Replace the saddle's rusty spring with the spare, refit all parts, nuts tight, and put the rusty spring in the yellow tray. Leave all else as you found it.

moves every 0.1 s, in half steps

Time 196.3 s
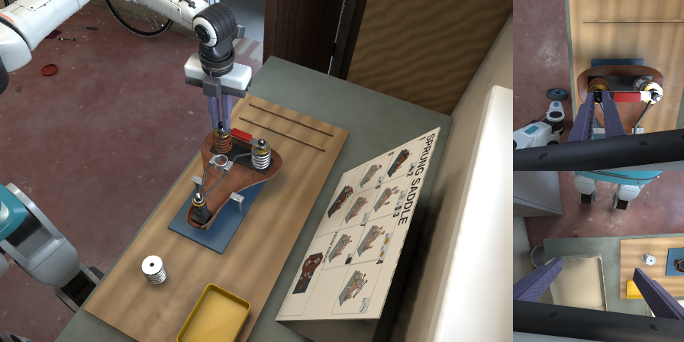C554 R405623286500600500561500579128e349568236 L484679405500600500598500478014e422611447

L500498500500388500500
L500496500500388500500
L500496500500390500500
L500496500500390500500
L500496500500390500500
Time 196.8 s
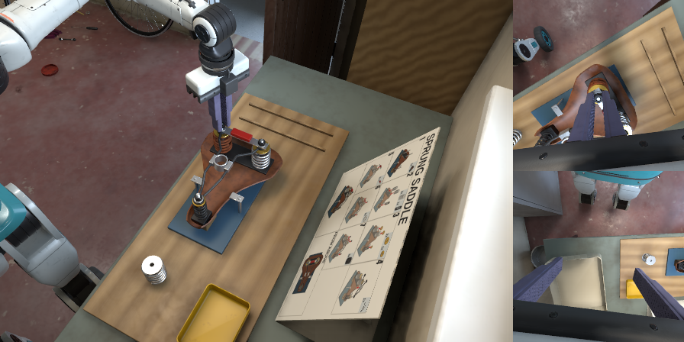C554 R405623286500600500561500579128e349568236 L484679405500600500567500574014e422610447

L498496500500390500500
L498496500500388500500
L498496500500388502500e502508500
L498496500500390502500
L498494500500390500500
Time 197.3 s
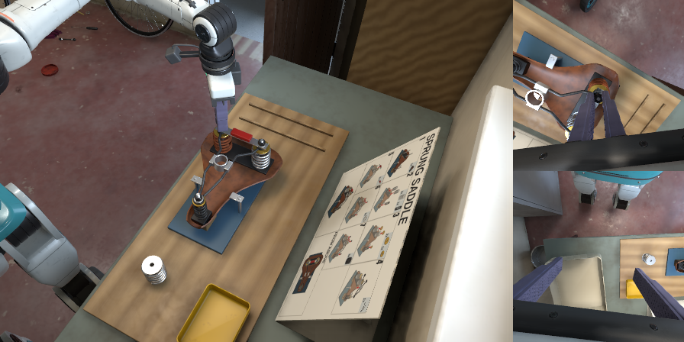C554 R405623286500600500561500579128e349568236 L484679405500600500470500595014e422611447

L498494500500390500500
L498494500500388500500
L498494500500388500500
L498494500500390500500
L498494500500398500500
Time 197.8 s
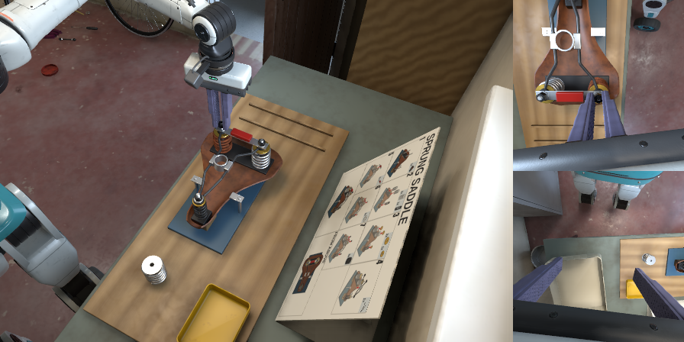C554 R405623286500600500561500579128e349568236 L484678405500600500402500522014e422610447

L500498500500436500500
hold
L500500500500496500500
hold
hold
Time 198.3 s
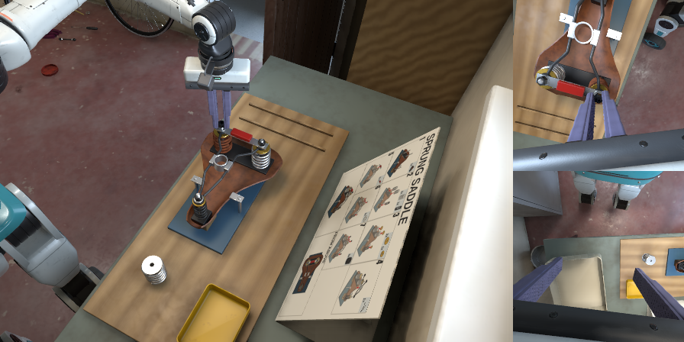C554 R405623286500600500561500579128e349568236 L484678405500600500400500503014e422609447

L500482500
L503466505500504500500
L513462532500514500500e498504501
L524472562500526502500e495506503
L529512575500534502500
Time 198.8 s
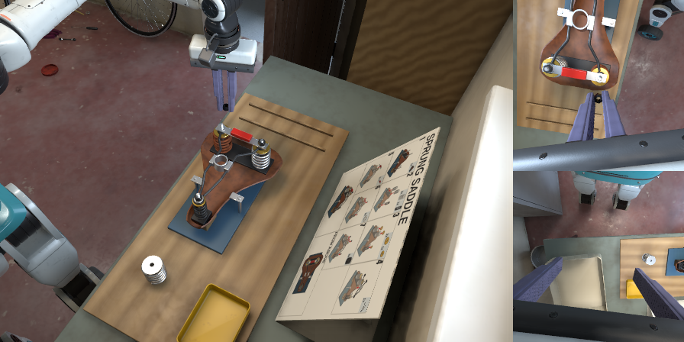C554 R405623286500600500561500579128e349568236 L487671412500600499401500513014e421610448

L528558571500536500500
L520592550502530499500
L512608528502524499500
L505616512500518498500
L502612507500516498500
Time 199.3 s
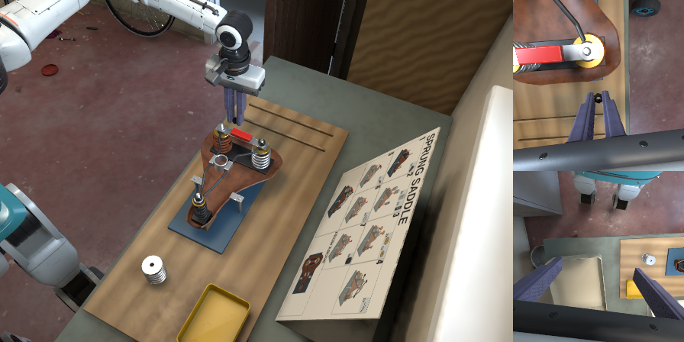C554 R405623286500600500561500579128e349568236 L492698424499600500408499540014e423610447

L501594504500512498500
L500572502500508498500
L500548500
L498530500500502500513
L499514498
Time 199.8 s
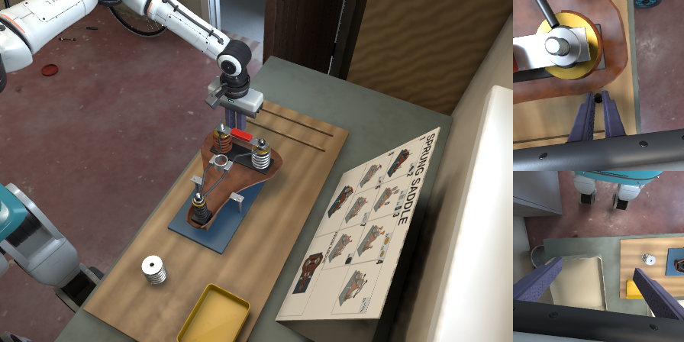C554 R405623286500600500561500579128e349568236 L491713424499600500411500545014e427613444

hold
hold
hold
hold
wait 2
L500486500
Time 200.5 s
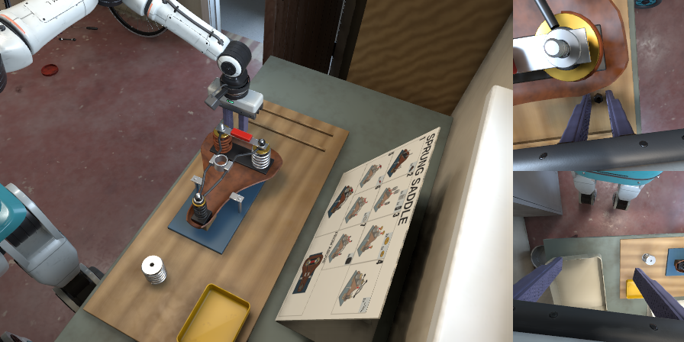C554 R405623286500600500561500579128e349568236 L491713424499600500411499545027e427613444

L500470500
L500442500
L500414498
L499394496e476494515
L495388488e476496513
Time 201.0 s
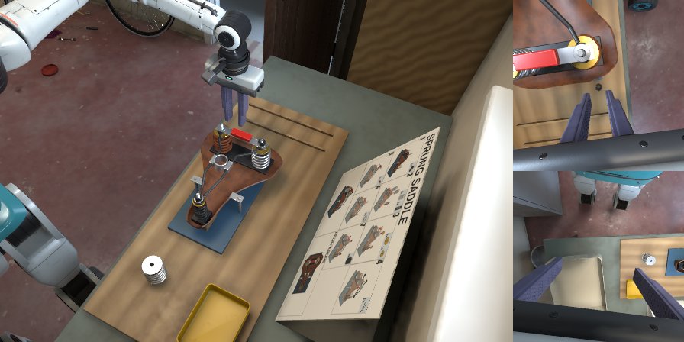C554 R405623286500600500561500579128e349568236 L491695424500600500411500545027e422610447

L490388475e483498508
L483398461
L476434438
L470472422
L475498434
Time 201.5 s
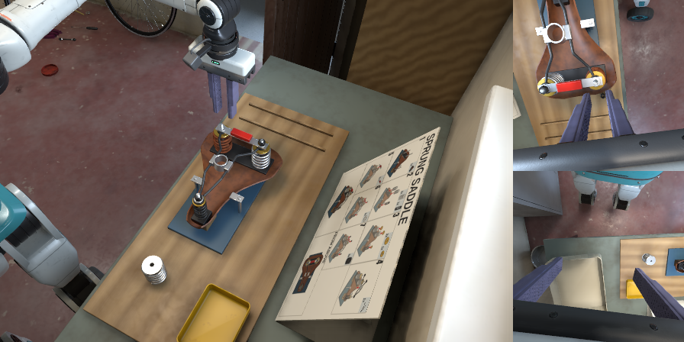C554 R405623286500600500561500579128e349568236 L486673409500600500411500545027e421610448

L484508459
L492508482
hold
hold
hold
L500508500
